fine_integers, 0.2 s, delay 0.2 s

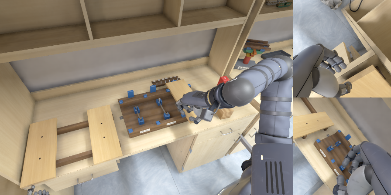R 360 -81 1135, 0 0 -100, 100 0 0, 10, tips 18 29 106, 18 65 108, 6 43 74, -10 40 66, -22 39 59. L 674 492 812, 88 -39 -26, 23 -10 97, 30, tips 15 -24 124, 21 -69 125, 4 -69 125, -13 -70 122, -27 -72 109. Base. Camera 194 279 1624, 50 -47 -72, -68 -73 1
35981,-8091,113531,-22204,-22217,-77,1019,1753,2909,10629,1770,6525,10783,617,4330,7421,-985,3992,6605,-2169,3907,5943,67367,49247,81161,15954,10435,8011,2953,1501,-2442,12418,2094,-6894,12497,421,-6894,12528,-1274,-7033,12191,-2734,-7182,10927,0,0,0

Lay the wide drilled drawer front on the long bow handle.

36027,-8115,113505,-22201,-22213,-72,999,1748,2924,10633,1767,6528,10778,611,4332,7432,-988,3983,6602,-2118,3899,5896,69196,48576,81190,16035,10489,7973,2963,1515,-2506,12421,2092,-6898,12494,418,-6889,12531,-1276,-7028,12194,-2727,-7168,10926,1,0,1
